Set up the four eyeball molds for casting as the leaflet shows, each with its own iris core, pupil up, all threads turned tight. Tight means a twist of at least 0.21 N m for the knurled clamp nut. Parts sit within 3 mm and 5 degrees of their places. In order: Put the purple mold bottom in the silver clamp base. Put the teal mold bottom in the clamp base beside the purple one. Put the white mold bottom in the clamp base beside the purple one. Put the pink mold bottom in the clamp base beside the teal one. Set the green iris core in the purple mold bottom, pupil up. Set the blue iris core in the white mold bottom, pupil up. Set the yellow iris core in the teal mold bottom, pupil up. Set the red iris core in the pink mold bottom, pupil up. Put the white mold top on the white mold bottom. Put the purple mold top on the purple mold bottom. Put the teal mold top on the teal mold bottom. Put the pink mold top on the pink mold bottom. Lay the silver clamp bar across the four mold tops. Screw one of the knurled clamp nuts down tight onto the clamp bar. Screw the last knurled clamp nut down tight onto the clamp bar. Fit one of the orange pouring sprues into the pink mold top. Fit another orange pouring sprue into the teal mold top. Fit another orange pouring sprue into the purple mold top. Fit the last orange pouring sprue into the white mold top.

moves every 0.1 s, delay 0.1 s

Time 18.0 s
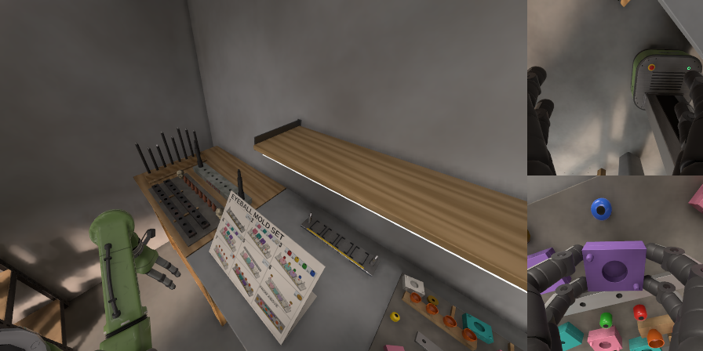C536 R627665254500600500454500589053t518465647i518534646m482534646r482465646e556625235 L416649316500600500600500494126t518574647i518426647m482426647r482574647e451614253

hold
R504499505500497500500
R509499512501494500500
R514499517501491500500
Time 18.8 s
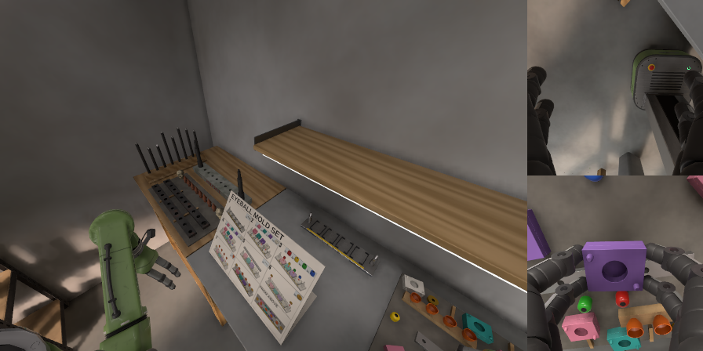C536 R634665264499600501440499580053t518465647i518534646m482534646r482465646e565624238 L416649316500600500600500494126t518574647i518426647m482426647r482574647e451614253

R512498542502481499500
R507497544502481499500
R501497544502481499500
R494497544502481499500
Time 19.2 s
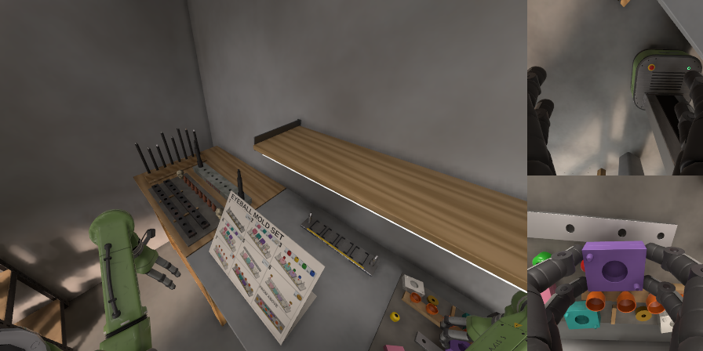C536 R639664284499600502419498558053t518465647i518534646m482534646r482465646e576622247 L416649316500600500600500494126t518574647i518426647m482426647r482574647e450614253

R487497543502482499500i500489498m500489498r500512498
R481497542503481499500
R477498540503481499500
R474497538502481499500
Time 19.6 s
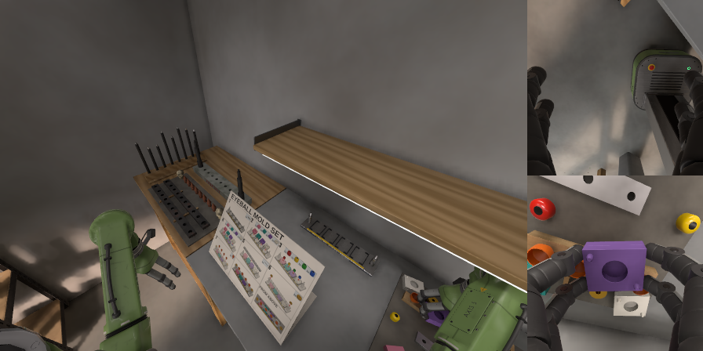C536 R635663300499600503407498538053t518465647i518534646m482534646r482465646e577622251 L416649316500600500600500494126t518574647i518426647m482426647r482574647e450614253

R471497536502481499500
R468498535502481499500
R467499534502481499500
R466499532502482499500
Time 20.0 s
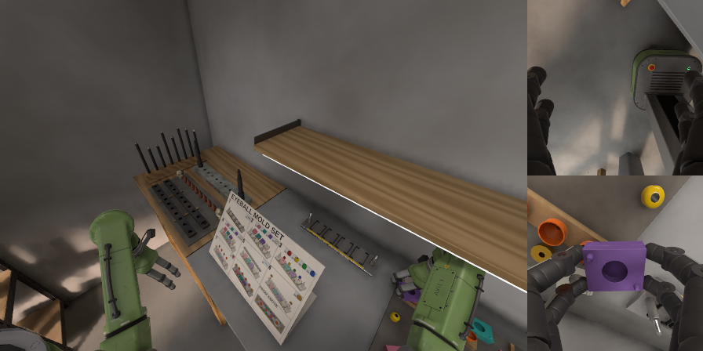C536 R623663316499600505401499511053t518465647i518534646m482534646r482465646e575622256 L416649316500600500600500494126t518574647i518426647m482426647r482574647e450614253

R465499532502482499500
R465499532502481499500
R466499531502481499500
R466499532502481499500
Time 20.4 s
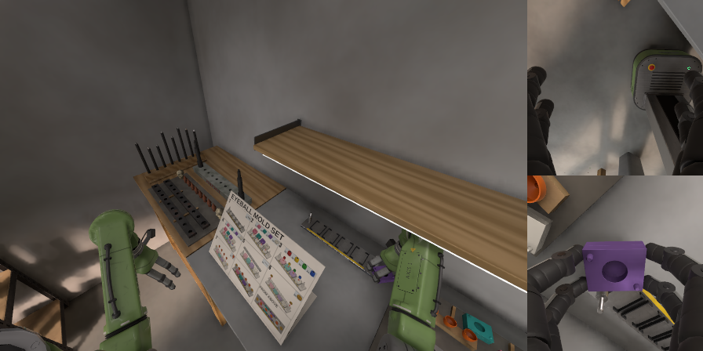C536 R609663330500600507401501484053t518465647i518534646m482534646r482465646e572622261 L416649316500600500600500494126t518574647i518426647m482426647r482574647e451614253

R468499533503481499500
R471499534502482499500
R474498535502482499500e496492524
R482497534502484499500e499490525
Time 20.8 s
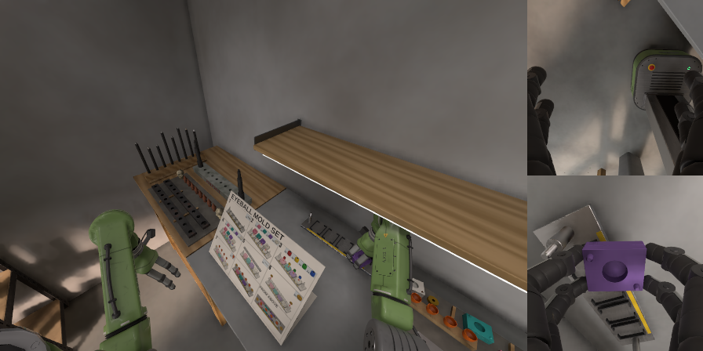C536 R595663344499600509409503458053t518465647i518534646m482534646r482465646e569621269 L416649316500600500600500494126t518574647i518426647m482426647r482574647e451614253

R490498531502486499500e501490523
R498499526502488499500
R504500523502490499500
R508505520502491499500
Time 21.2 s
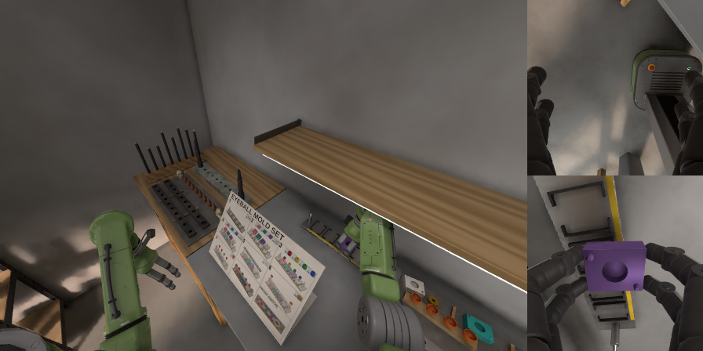C536 R590663357499600510421505439053t518465647i518534646m482534646r482465646e569617278 L416649316500600500600500494126t518574647i518426647m482426647r482574647e451614252

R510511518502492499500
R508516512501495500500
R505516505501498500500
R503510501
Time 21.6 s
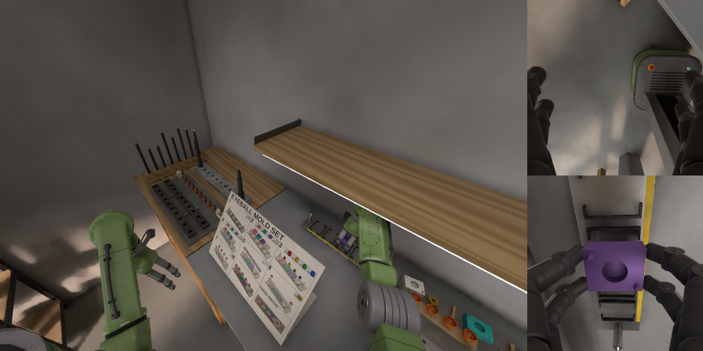C536 R593668365498599510428506430053t518465647i518534646m482534646r482465646e571616285 L416649315500600500600500494126t518574647i518426647m482426647r482574647e451614252

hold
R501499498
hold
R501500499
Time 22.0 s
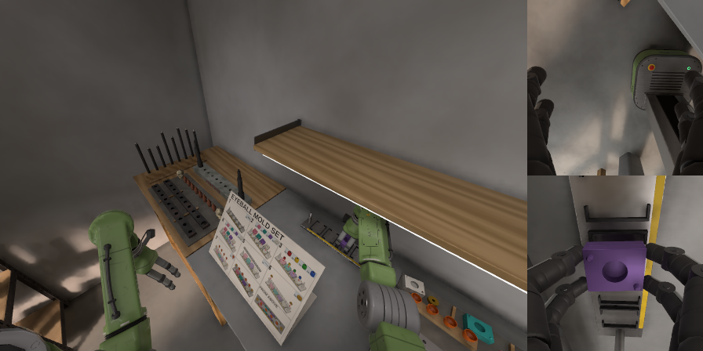C536 R593670365499599511428507431053t518465647i518534646m482534646r482465646e571616285 L416649315500600500600500494126t518574647i518426647m482426647r482574647e451614252

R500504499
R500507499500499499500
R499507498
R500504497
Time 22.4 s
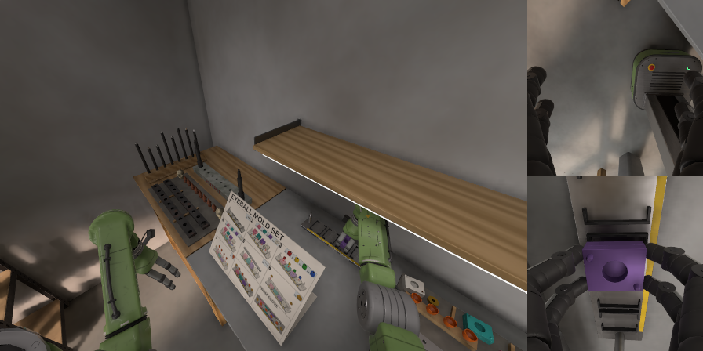C536 R593672365499599511429507430053t518465647i518534646m482534646r482465646e571617285 L416649315500600500600500494126t518574647i518426647m482426647r482574647e451614252

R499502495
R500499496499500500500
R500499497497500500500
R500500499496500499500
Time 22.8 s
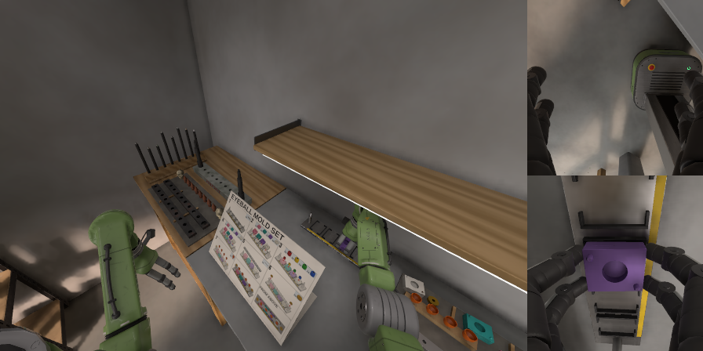C536 R593673364499599511429507430053t518465647i518534647m482534646r482465646e571618284 L416649315500600500600500494126t518574647i518426647m482426647r482574647e451614252

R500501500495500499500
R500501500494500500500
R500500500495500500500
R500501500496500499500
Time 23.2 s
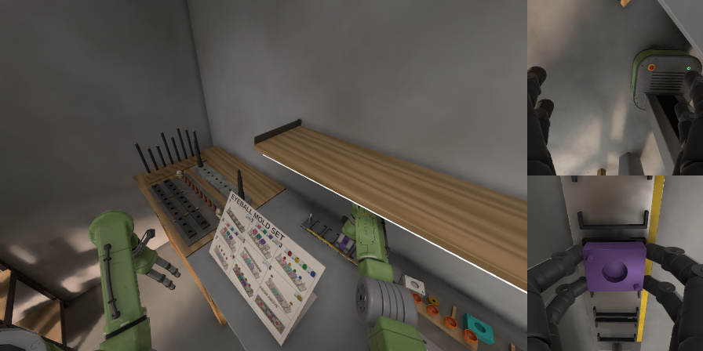C536 R593673365500600504429503430053t518465647i518534646m482534646r482465646e572615288 L416649315500600500600500494126t518574647i518426647m482426647r482574647e451614252

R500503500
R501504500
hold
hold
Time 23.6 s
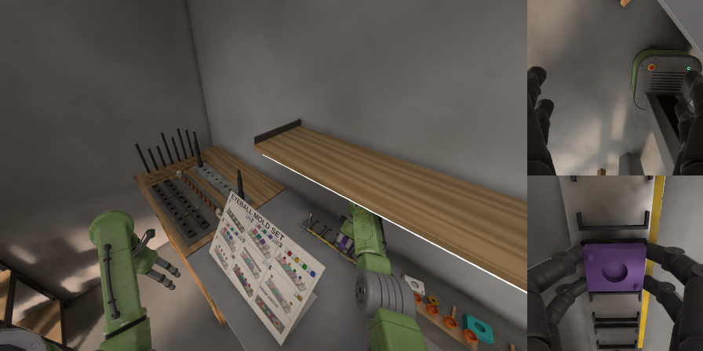C536 R593675365501600500429501430053t518465647i518534646m482534646r482465646e572613290 L416649315500600500600500494126t518574647i518426647m482426647r482574647e451614252

R500501499
hold
Rt500506499i500492499m500492499r500509499
Rt500502500i500497500m500497500r500503500
R500500499t500499500i500501500m500501500r500499500
Rt500498500i500501500m500501500r500499500
Rt500498500i500502500m500502500r500498500
Rt500498500i500502500m500502500r500498500
Rt500497500i500503500m500503500r500497500
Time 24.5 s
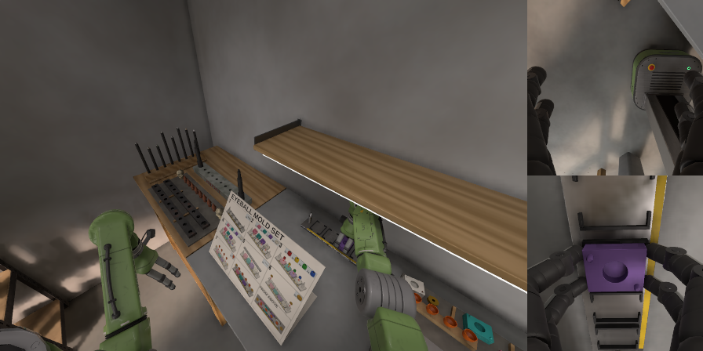C536 R593675365501600500429501430057t518463647i518537647m482536647r482463647e572613291 L416649316500600500600500494126t518574647i518426647m482426647r482574647e451614252

Rr500498500
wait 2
R500497499
R500489499
R501481497500501500500
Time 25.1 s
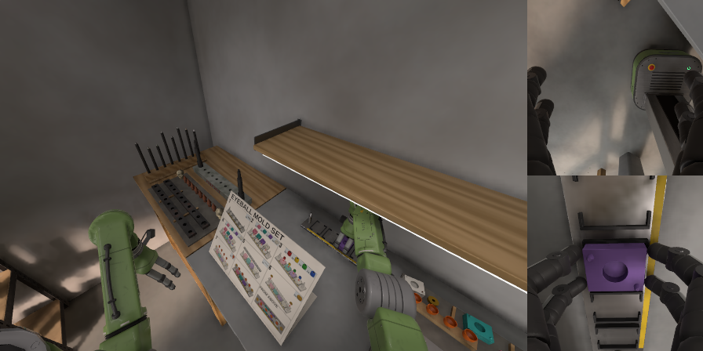C536 R593674365501600500429501430063t518460647i518539647m482539647r482461646e572613290 L416649315500600500600500494126t518574647i518426647m482426647r482574647e451614252

R508476491500505500500
R517476483500509501500t500498500i500502500m500502500r500497500
R526484475500513501500
R532493469499517500500i500502500m500502500
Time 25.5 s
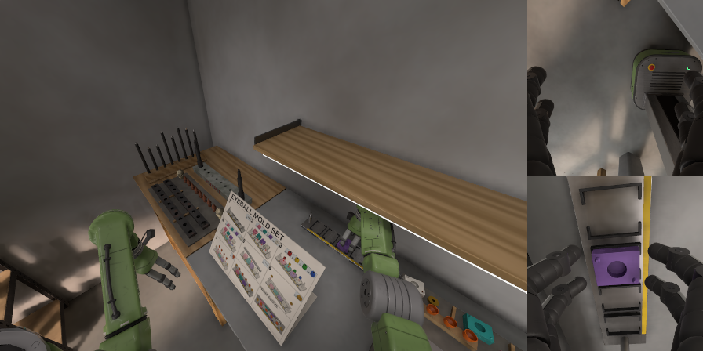C536 R600665359500600501421501438065t518459647i518540647m482540647r482459647e574612286 L416649315500600500600500494126t518574647i518426647m482426647r482574647e451614252

R535499467499518500500r500499500
R535500467499518500500
R535500467499518500500
R535500467500519500500
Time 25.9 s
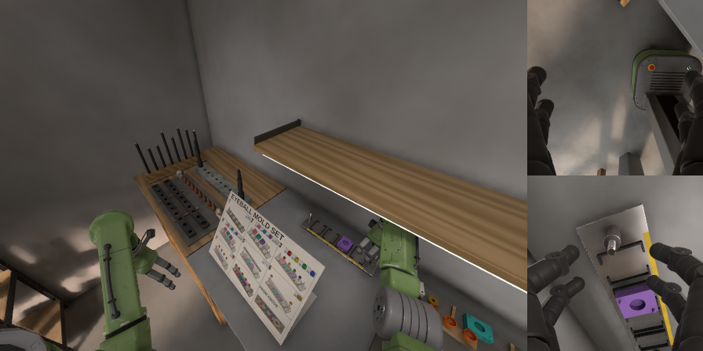C536 R612665348500600500409500458067t518458647i518541647m482541647r482459646e577614280 L416649316500600500600500494126t518574647i518426647m482426647r482574647e451614252

R534499467500518500500
R534500466499518500500
R535499467499518500500
R535500467499519500500
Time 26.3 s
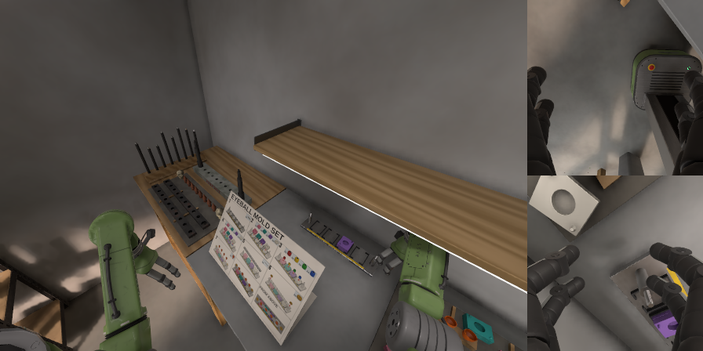C536 R629665333500600500401500487067t518458647i518541647m482541646r482459646e584616272 L416649316500600500600500494126t518574647i518426647m482426647r482574647e451614253

R534499468500518500500
R534499467500518500500e512499488
R534499467500518499500e513498489
R534499467499518499500e514498490
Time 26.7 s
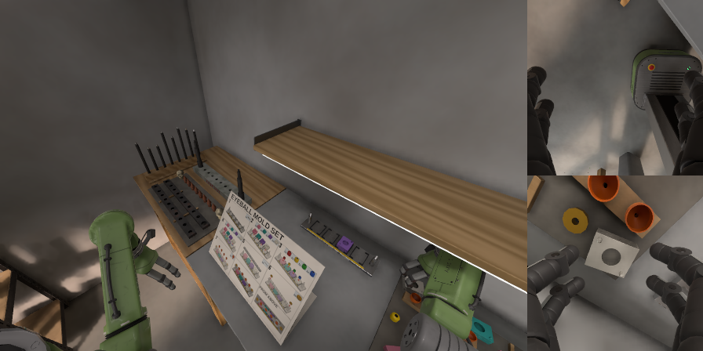C536 R643665319500600501401500513067t518458647i518541647m482541647r482459646e589617266 L416650316500600500600500494126t518574647i518426647m482426647r482574647e450615252

R533500467499518500500e515499491
R534499467500518500500e517498491
R534499467500518499500
R534499468500518499500
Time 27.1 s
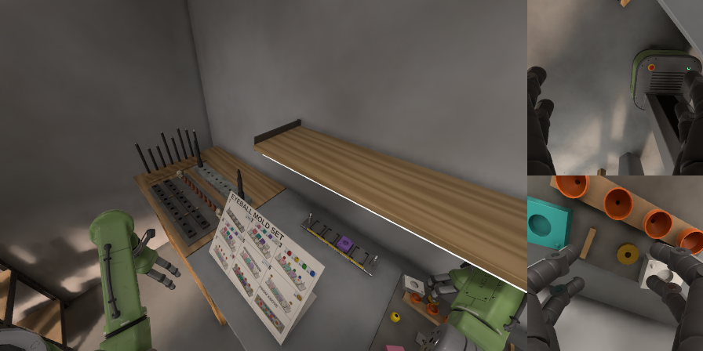C536 R656665308499600500407499535067t518458647i518541647m482541646r482459646e594616263 L416649316500600500600500494126t518574647i518426647m482426647r482574647e450614253

R531499470500517500500
R527499473500515500500
R520499479499511499500
R514499485499507499500
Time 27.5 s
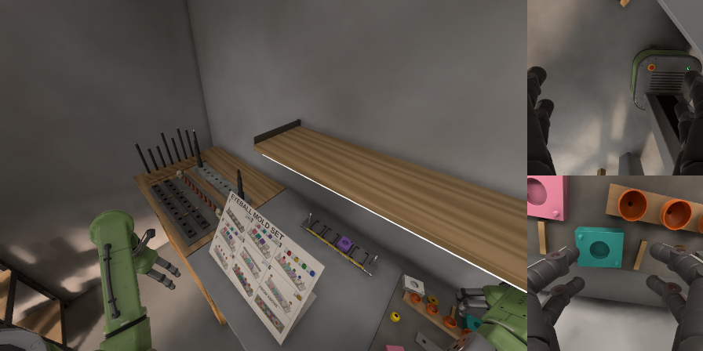C536 R669665296499600501417499556067t518458647i518541647m482541647r482459646e602615260 L416649316500600500600500494126t518574647i518426647m482426647r482574647e450614253

R507498493500504499500
R501499497
hold
hold
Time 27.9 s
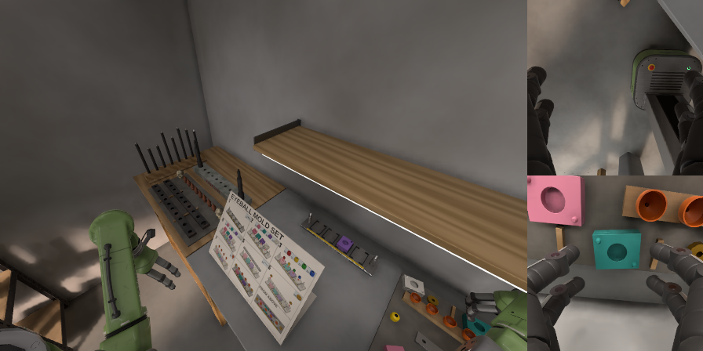C536 R672665294500600500420500561067t518458647i518541647m482541647r482459646e604614259 L416649316500600500600500494126t518574647i518426647m482426647r482574647e450614253

hold
hold
hold
R498498499
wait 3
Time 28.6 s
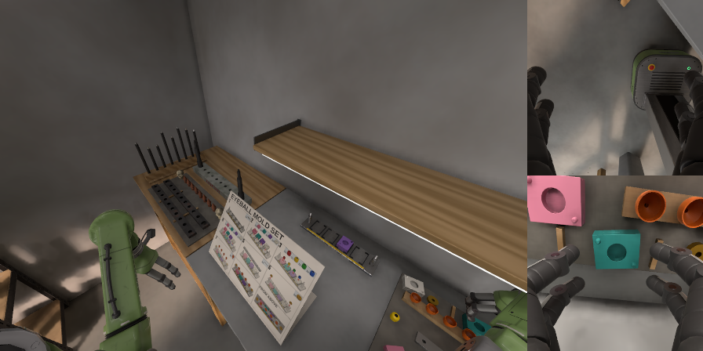C536 R671665294500600500420500560067t518458647i518541647m482541646r482459646e603614259 L416649316500600500600500494126t518574647i518426647m482426647r482574647e450614253

R499507500
R498514500
R498519500
R498519500
